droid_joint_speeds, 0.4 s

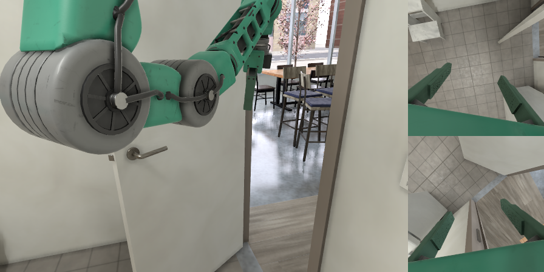R joints 45 -20 87 52 76 -157 142, 353 -548 1202, 13 5 -99, 90 -43 10, 104. L joints 21 -42 65 96 137 136 -93, 372 344 1128, 24 -5 -97, -41 -91 -5, 104. Torso joints 484. Base. Camera -310 -266 1358, 92 -20 -35, -22 -97 -4

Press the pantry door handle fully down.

[-0.11, -0.03, -0.11, 0.15, -0.11, 0.09, -0.09, 0.38, 0.00, 0.00, 0.00, 0.00, 0.00, 0.00, 0.00, 0.00, 0.000, 0.000, 0.000, 0.000]
